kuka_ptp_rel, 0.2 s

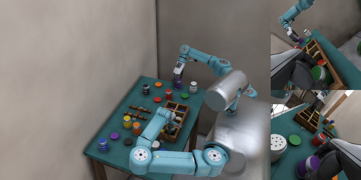R joints 104 50 -79 46 120 -95 -85, 596 -398 912, 0 0 -100, 11 99 0, 46, tips 15 16 125, 21 77 126, 4 77 126. L joints 112 40 -89 126 90 -55 13, 419 32 921, 0 0 -100, -26 97 0, 45, tips 16 -16 125, 21 -76 125, 4 -75 125. Torso joints 177. Base. Camera -55 914 2004, 49 -61 -62, -82 -57 -8

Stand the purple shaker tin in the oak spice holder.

R: PTP_REL {A1 0.01, A2 -0.03, A3 -0.01, A4 -0.05, A5 0.00, A6 -0.01, A7 -0.01}
R: GRIP(44.3)
R: SET_thumb({thumb_x 0.5, thumb_y 0.5, thumb_z -0.5})
R: SET_index({index_x 0.0, index_y 0.3, index_z -0.5})
R: SET_middle({middle_x 0.0, middle_y -0.5, middle_z -0.5})
L: PTP_REL {A1 -0.04, A2 0.01, A3 0.01, A4 -0.09, A5 0.04, A6 0.00, A7 -0.12}
L: GRIP(47.1)
L: SET_thumb({thumb_x -0.6, thumb_y 3.8, thumb_z 0.0})
L: SET_index({index_x 0.5, index_y -3.1, index_z -0.1})
L: SET_middle({middle_x -0.1, middle_y -1.5, middle_z 0.0})
